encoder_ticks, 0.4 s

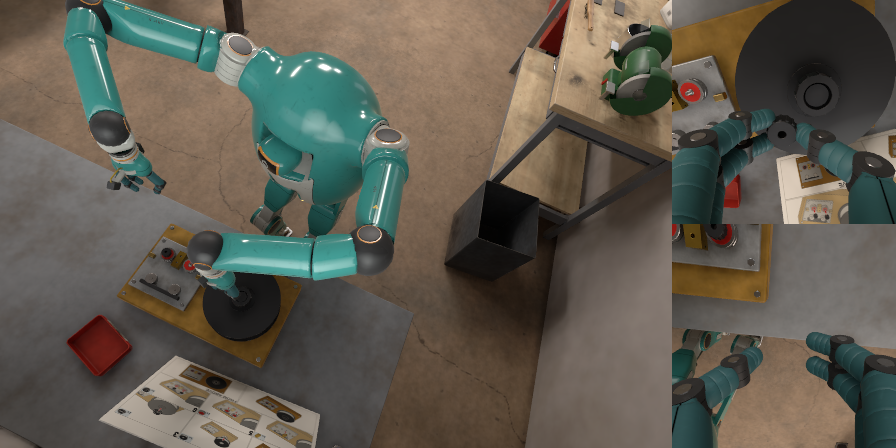R joints 111 80 -93 117 106 -79 128, 408 -245 209, -1 0 -100, 33 -94 0, 36, tips 0 -27 146, 12 26 147, -12 26 147. L joints 115 49 -93 91 -71 78 146, 495 90 205, 1 0 -100, 11 99 0, 15, tips 0 17 145, 12 -15 146, -12 -15 147. Torso joints 470. Base. Camera 620 351 1103, -43 -13 -89, -55 82 14
3313,2957,990,3383,3259,1147,3506,36,0,-27,146,12,26,147,-12,26,147,3351,2603,985,3083,1238,2938,3710,15,0,17,145,12,-15,146,-12,-15,147,470,0,0,2048

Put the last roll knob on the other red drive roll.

3313,2956,990,3384,3259,1146,3508,36,0,-26,145,12,27,147,-12,26,147,3351,2605,985,3085,1238,2937,3710,0,0,-6,133,12,3,138,-12,4,139,470,-6,-57,2035
